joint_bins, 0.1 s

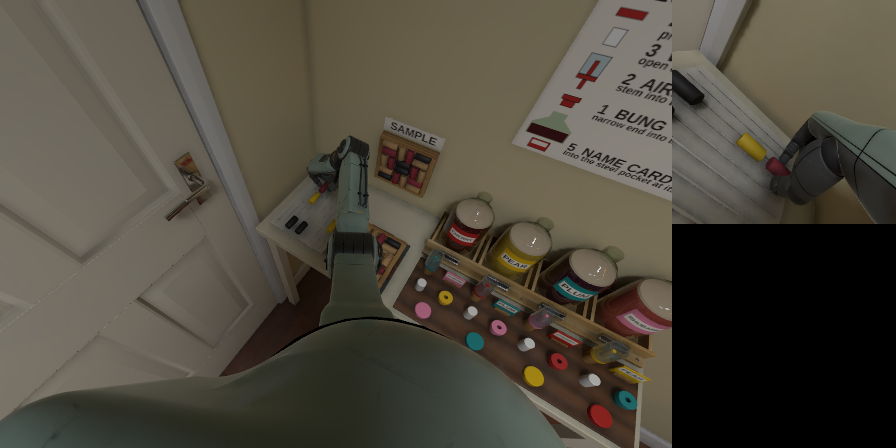R joints -19 44 49 29 -67 -67, 744 324 30, 17 -3 -99, 22 98 0, 10, tips 20 35 149, 21 77 150, 8 52 89, -13 49 79. Torso joints 552. Base. Head 21 55. Camera 97 26 802, 54 21 -82, 36 -93 0

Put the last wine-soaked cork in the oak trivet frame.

128 128 128 128 128 128 22 128 128 128 128 127 128 128 128 128 128 128 128 128 128 128 128 128 128
